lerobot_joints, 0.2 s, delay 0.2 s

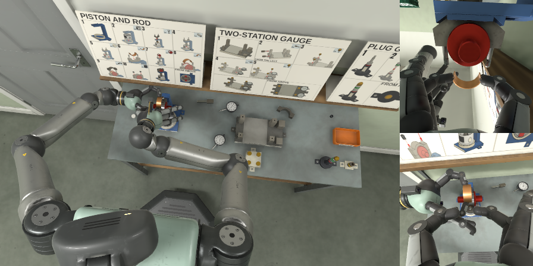R joints 46 9 -71 115 17 -107 146, 528 73 284, 69 2 -72, 1 -100 -2, 22, tips 0 -21 129, 23 100 131, 0 19 131, -23 103 129. L joints 53 45 -78 76 -16 59 -45, 574 68 239, -1 -100 1, 100 -1 4, 43, tips 0 32 129, 23 -78 145, 0 -28 130, -23 -84 143. Torso joints 849. Base. Camera 165 -145 1307, 27 3 -96, 12 -99 0
{"right_j1.pos": 45.9, "right_j2.pos": 8.6, "right_j3.pos": -71.5, "right_j4.pos": 115.0, "right_j5.pos": 16.8, "right_j6.pos": -107.3, "right_j7.pos": 146.0, "right_grip.pos": 18, "right_thumb_x.pos": 0.0, "right_thumb_y.pos": -20.9, "right_thumb_z.pos": 128.6, "right_index_x.pos": 23.0, "right_index_y.pos": 100.5, "right_index_z.pos": 131.1, "right_middle_x.pos": 0.0, "right_middle_y.pos": 19.1, "right_middle_z.pos": 130.7, "right_ring_x.pos": -23.0, "right_ring_y.pos": 102.5, "right_ring_z.pos": 129.3, "left_j1.pos": 53.3, "left_j2.pos": 44.6, "left_j3.pos": -77.9, "left_j4.pos": 76.3, "left_j5.pos": -16.4, "left_j6.pos": 58.9, "left_j7.pos": -44.7, "left_grip.pos": 34, "left_thumb_x.pos": 0.0, "left_thumb_y.pos": 32.3, "left_thumb_z.pos": 128.9, "left_index_x.pos": 23.0, "left_index_y.pos": -77.9, "left_index_z.pos": 145.2, "left_middle_x.pos": 0.0, "left_middle_y.pos": -28.4, "left_middle_z.pos": 129.7, "left_ring_x.pos": -23.0, "left_ring_y.pos": -83.8, "left_ring_z.pos": 143.2, "t1.pos": 849.5, "forward.pos": 0.0, "left.pos": 0.0, "turn_left.pos": 0.0}

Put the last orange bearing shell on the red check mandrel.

{"right_j1.pos": 45.8, "right_j2.pos": 8.4, "right_j3.pos": -71.5, "right_j4.pos": 111.2, "right_j5.pos": 16.6, "right_j6.pos": -105.0, "right_j7.pos": 145.5, "right_grip.pos": 18, "right_thumb_x.pos": 0.0, "right_thumb_y.pos": -21.7, "right_thumb_z.pos": 128.2, "right_index_x.pos": 23.0, "right_index_y.pos": 103.2, "right_index_z.pos": 128.4, "right_middle_x.pos": 0.0, "right_middle_y.pos": 19.2, "right_middle_z.pos": 131.0, "right_ring_x.pos": -23.0, "right_ring_y.pos": 102.5, "right_ring_z.pos": 129.4, "left_j1.pos": 53.3, "left_j2.pos": 44.7, "left_j3.pos": -77.9, "left_j4.pos": 76.3, "left_j5.pos": -16.4, "left_j6.pos": 58.9, "left_j7.pos": -44.7, "left_grip.pos": 22, "left_thumb_x.pos": 0.0, "left_thumb_y.pos": 26.5, "left_thumb_z.pos": 127.3, "left_index_x.pos": 23.0, "left_index_y.pos": -77.6, "left_index_z.pos": 145.4, "left_middle_x.pos": 0.0, "left_middle_y.pos": -19.6, "left_middle_z.pos": 126.9, "left_ring_x.pos": -23.0, "left_ring_y.pos": -88.5, "left_ring_z.pos": 139.9, "t1.pos": 849.5, "forward.pos": 0.0, "left.pos": 0.0, "turn_left.pos": 0.0}
